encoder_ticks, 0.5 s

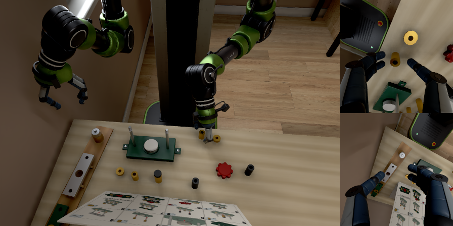R joints 4 -3 139 -34 -107 -143, 399 -301 996, 0 -1 -100, -51 86 -1, 50, tips 0 -34 145, 12 33 147, -12 33 147. L joints -36 -22 117 -34 -75 -119, 341 109 786, 0 0 -100, 92 38 0, 47, tips 0 33 145, 12 -32 147, -12 -32 147. Torso joints 634. Base. Camera 817 53 1542, -59 -8 -80, -10 99 -2
2088,2012,3632,1659,828,419,50,0,-34,145,12,33,147,-12,33,147,1643,1799,3384,1656,1199,694,47,0,33,145,12,-32,147,-12,-32,147,634,0,0,2048

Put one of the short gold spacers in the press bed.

2088,2012,3632,1659,828,420,50,0,-35,145,12,32,147,-12,32,147,1643,1799,3385,1656,1199,694,30,0,25,145,12,-22,147,-12,-23,147,634,0,0,2048
